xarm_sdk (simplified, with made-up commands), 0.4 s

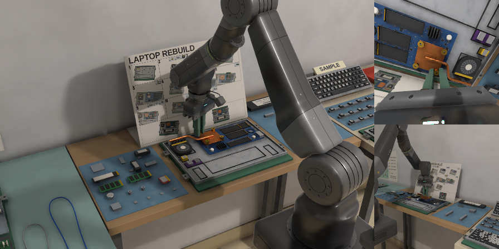R 589 58 41, 0 0 -100, -41 91 0, 12. Base. Camera -507 653 835, 76 -38 -52, -45 -89 -1
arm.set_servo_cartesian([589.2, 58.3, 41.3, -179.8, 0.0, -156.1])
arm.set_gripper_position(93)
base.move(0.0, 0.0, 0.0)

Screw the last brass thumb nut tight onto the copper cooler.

arm.set_servo_cartesian([589.8, 58.7, 39.9, -179.8, -0.1, -149.1])
arm.set_gripper_position(209)
base.move(-0.1, -0.1, 0.0)
